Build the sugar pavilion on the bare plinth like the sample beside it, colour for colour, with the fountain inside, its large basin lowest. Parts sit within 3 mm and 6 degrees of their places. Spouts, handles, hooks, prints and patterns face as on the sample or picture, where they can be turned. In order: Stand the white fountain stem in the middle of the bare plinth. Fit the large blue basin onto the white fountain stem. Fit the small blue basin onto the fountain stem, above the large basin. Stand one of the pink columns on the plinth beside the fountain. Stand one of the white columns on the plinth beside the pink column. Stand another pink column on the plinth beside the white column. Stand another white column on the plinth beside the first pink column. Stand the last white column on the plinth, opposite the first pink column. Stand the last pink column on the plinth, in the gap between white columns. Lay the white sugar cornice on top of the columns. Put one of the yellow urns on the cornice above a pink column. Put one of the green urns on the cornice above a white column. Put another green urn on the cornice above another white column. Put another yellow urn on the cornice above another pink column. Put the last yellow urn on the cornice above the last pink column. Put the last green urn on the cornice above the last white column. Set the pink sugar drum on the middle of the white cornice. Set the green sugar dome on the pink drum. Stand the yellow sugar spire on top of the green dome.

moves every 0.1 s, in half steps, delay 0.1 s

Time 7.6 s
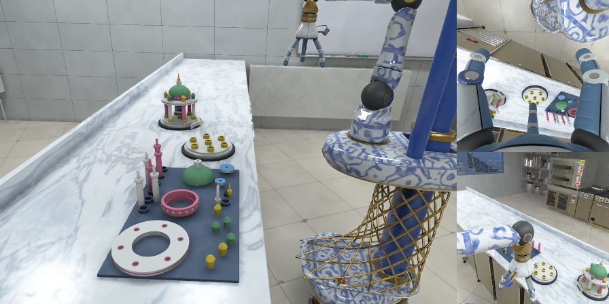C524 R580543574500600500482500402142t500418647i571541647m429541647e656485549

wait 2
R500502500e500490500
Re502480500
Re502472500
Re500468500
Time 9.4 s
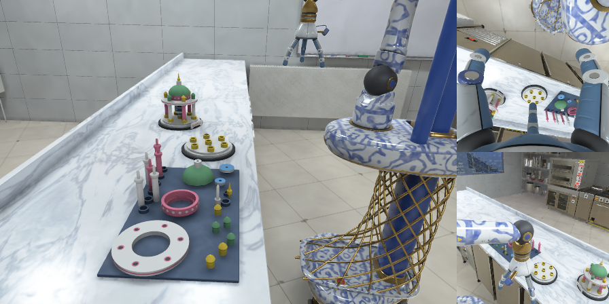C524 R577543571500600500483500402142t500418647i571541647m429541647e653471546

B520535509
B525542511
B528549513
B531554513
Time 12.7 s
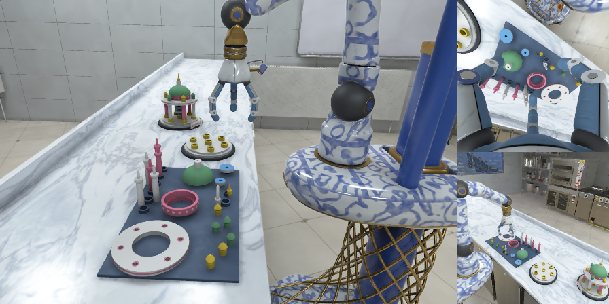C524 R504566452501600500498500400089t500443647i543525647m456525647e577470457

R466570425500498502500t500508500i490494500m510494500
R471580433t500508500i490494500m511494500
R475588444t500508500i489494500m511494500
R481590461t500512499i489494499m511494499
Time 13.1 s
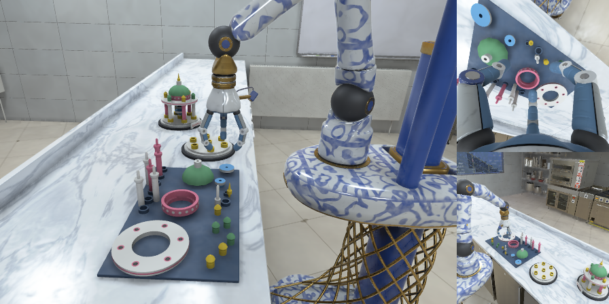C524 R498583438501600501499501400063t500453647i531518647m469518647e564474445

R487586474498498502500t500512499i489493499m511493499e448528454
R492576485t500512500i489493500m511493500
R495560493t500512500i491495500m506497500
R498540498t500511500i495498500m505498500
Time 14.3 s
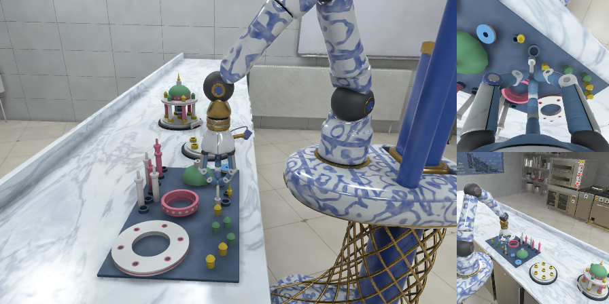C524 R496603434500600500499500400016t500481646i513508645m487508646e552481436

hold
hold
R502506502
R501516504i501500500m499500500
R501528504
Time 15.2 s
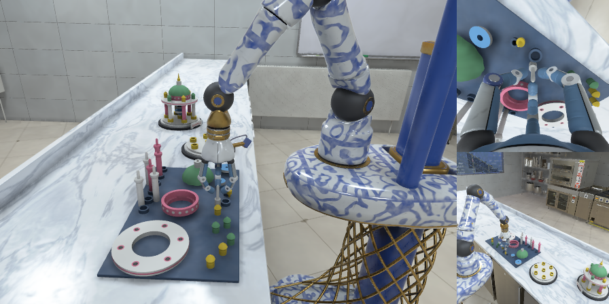C524 R496611435500600500499500400021t500481647i516509646m484509647e546485434

R502516500
hold
R500502500
hold
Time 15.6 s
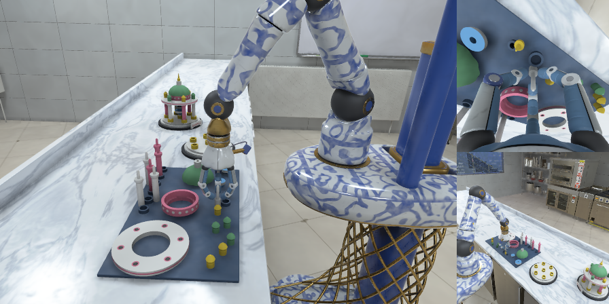C524 R496614435500600500499500400021t500481647i516509646m484509647e544486434

R500500500
Rt500503500i498499500m502499500
Rt500505500i496498500m504498500
Rt500505500i496498500m504498500
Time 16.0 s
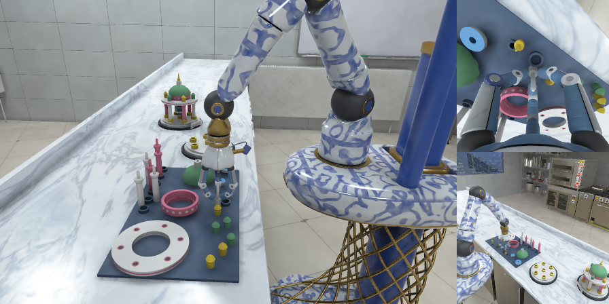C524 R496614435500600500499500400017t500484647i515508647m486508647e544486434

Rt500505500i496498500m504498500
Rt500505500i496498500m504497500
Rt500505500i496498500m504497500
Rt500506500i496497500m505497500
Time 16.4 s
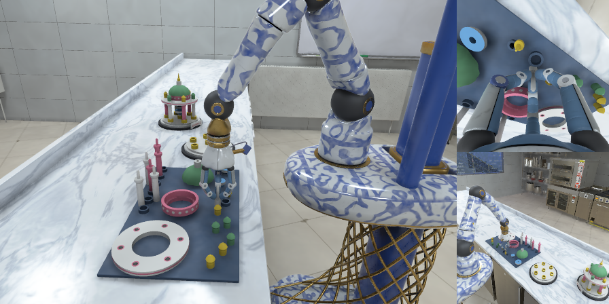C524 R496614435500600500499500400006t500490647i510506647m490506647e544486434

Rt500501499i499499499m501500499
Rt500504498i495497497m505497497
Rt500505497i494497496m507496496
Rm506496497
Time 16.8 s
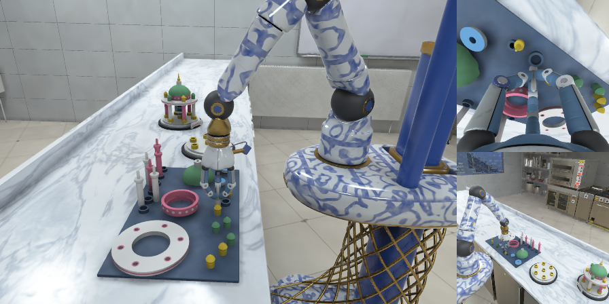C524 R496614435500600500499500400004t500491647i509505646m491505647e544486434

hold
hold
R500486500
R500470502
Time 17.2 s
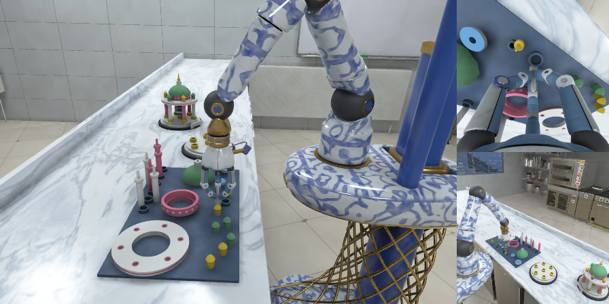C524 R496613435500600500499500400004t500491647i509505646m491505647e545485434

R498446514
R496432532e541470522
R493442564e528476530
R490466591
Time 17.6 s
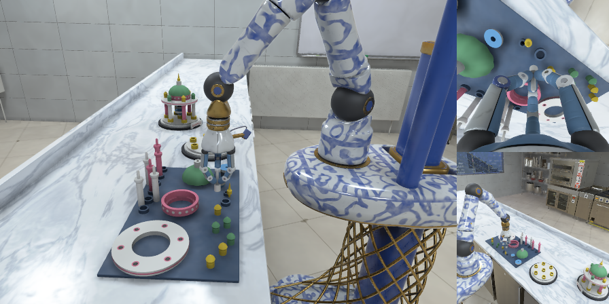C524 R495601442500600499500499400004t500491647i509505646m491505647e552480439

R487486609
R487494613
R487496611
R485498611
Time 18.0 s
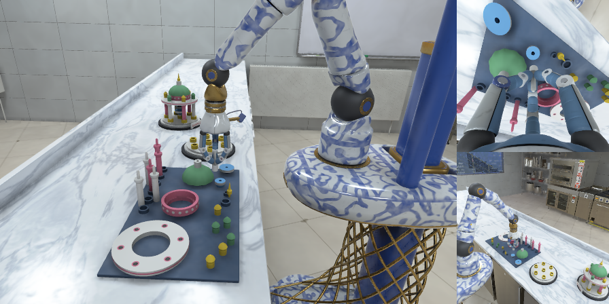C524 R492599465500600499500499400004t500491647i509505646m491505647e548480449

R487498611e473512535
R487498613
R487496613
R487498613
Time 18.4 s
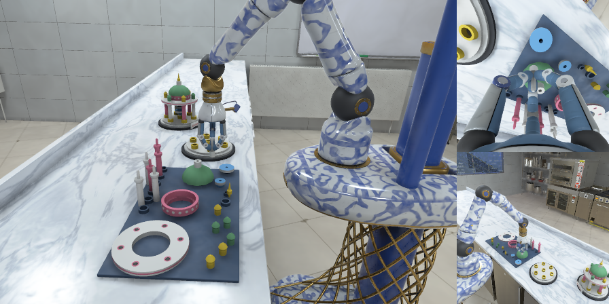C524 R490599489500600499500499400004t500491647i509505646m491505647e542483458

R487498611
R487496611
R487496611e469528546
R487498609
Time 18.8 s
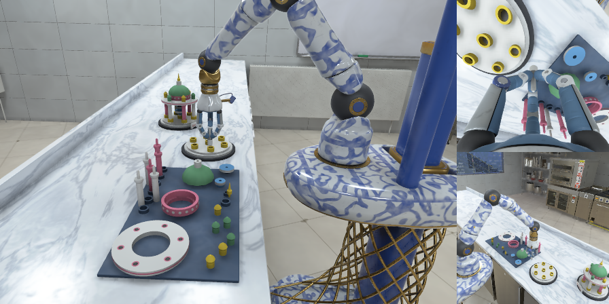C524 R487598513500600499499499400004t500491647i509505646m491505647e536488468

R487498607
R488502599
R492518576
R494532546
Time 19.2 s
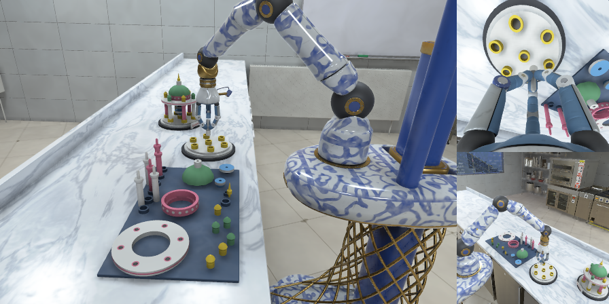C524 R485600533500600499499499400004t500491647i509505646m491505647e530496480

R497532522
R499522508
R500510500
hold
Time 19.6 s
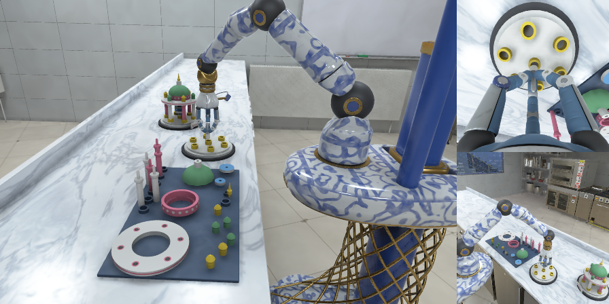C524 R484605536500600499499499400004t500491647i509505646m491505647e528499483

hold
hold
R500500500
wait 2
R502500500502500502500
R504502499501500504500
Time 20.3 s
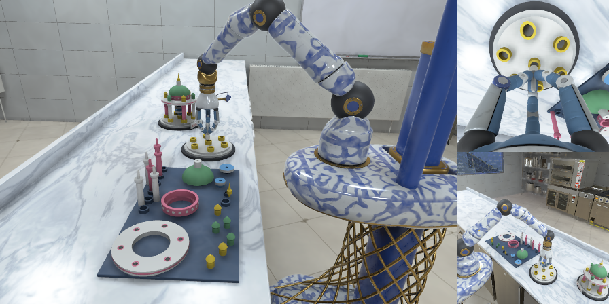C524 R484605536499600500499500400004t500491647i509505646m491505647e528498483

R504504499499500504500
R504504501499500504500i495498498
R504506501499500504500m507497496
R504506501
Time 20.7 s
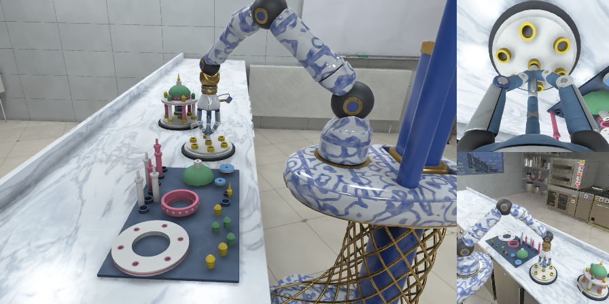C524 R485606536496600500499500400004t500491647i509506647m491505647e530497483

R502508500
R500510500
R500510500
R500508500
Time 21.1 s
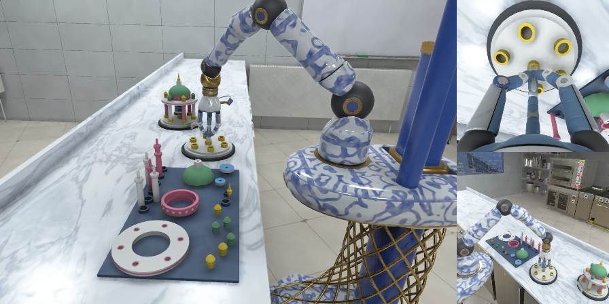C524 R485608536496600499499499400004t500492647i510506647m491505646e529498484

R500508500
R500510500e492506497
R500508500
R500506500
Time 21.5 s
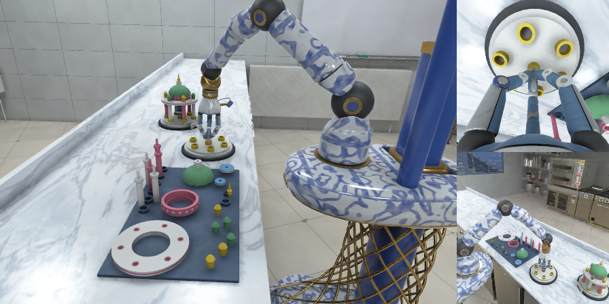C524 R485610536496600499499499400004t500492647i510506647m491505646e528499484

Rm505497497
hold
hold
Rt500502499i497499499m503498499
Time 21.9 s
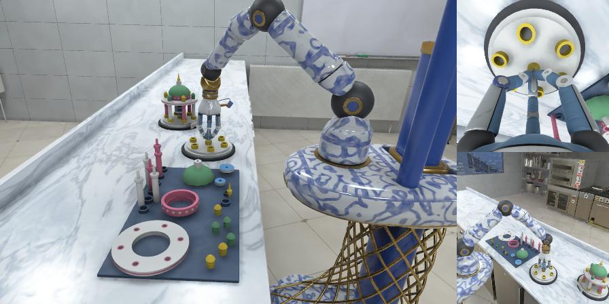C524 R485610536496600500499499400004t500492647i509506647m491505646e528499484

Rt500499500i501500500m501500500
Rm499500500
Rt500498500i502501500m499501500
Rt500498500i502501500m498501500
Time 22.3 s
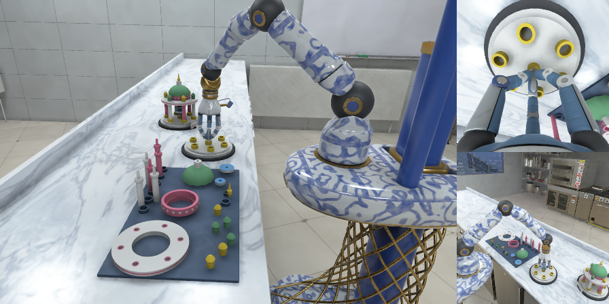C524 R485610536496600500499499400007t500490647i511506647m490506647e528499484

Rt500497500i503502500m498502500
Rt500491500i507504500m493504500
Rt500486500i511506500m489506500
Rt500483500i514508500m485508500
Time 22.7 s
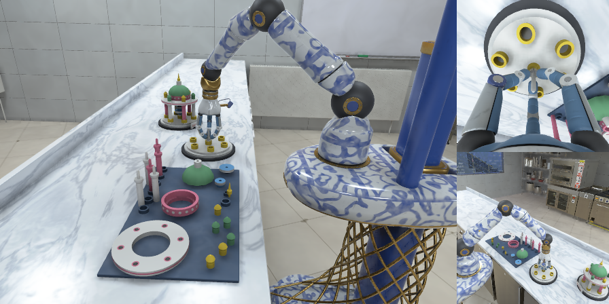C524 R485610536496600499499499400023t500481647i517510647m484510647e528499484

Rt500483500i516509500m484509500
Rt500485500i513508500m486508500
Ri508505500
hold
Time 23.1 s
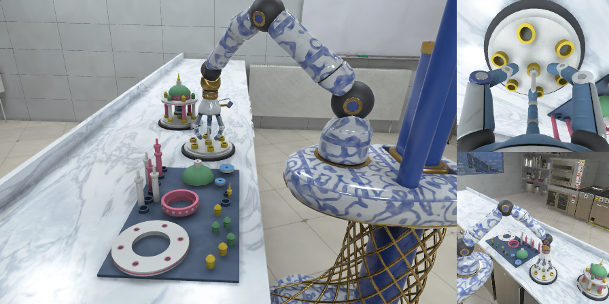C524 R485610536496600500499499400060t500462647i533519647m467519647e528499484

Rm499501500
R500494500
R500482500
R501462496
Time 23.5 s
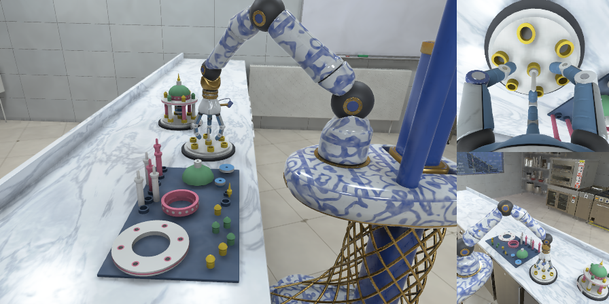C524 R485609536496600499499499400063t500460647i534520647m466520647e528499483

R503438490500502500500
R510428473500506500500
R519434446500512498500
R527460423500518498500
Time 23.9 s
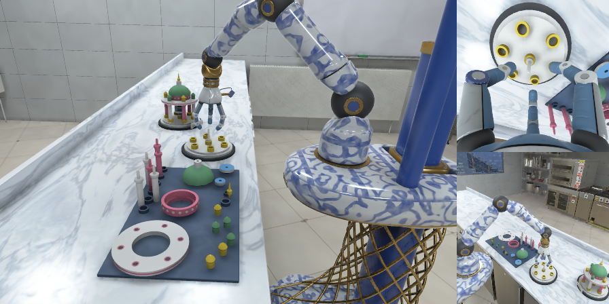C524 R487595530496600500495500400063t500460647i534520647m466520647e535490477

R531494409498524498500e528466439
R533520404499526496500
R533532404499526496500
R533534408499526496500
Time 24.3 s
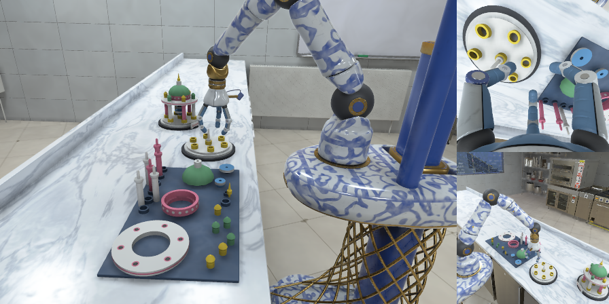C524 R494597510498600501477500403063t500460647i534520647m466520647e541484465

R533534408498528498500
R531536409498526498500
R530534415498522498500
R525536433498518498500
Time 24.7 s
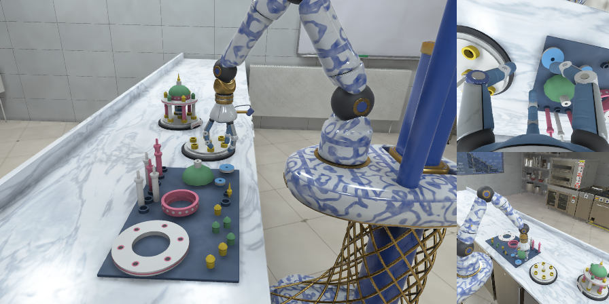C524 R500605491499600500459500409063t500460647i534520647m466520647e544482457

R516540454498514498500
R507538475498508498500
R503528492e478514495
R502516498
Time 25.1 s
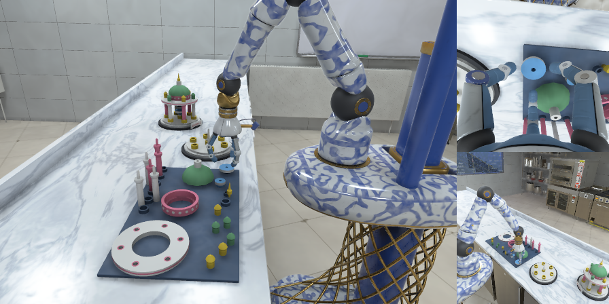C524 R503613485501600500453500412063t500460647i534520647m466520647e540484454

R500506500
hold
R500500500500502500500
hold
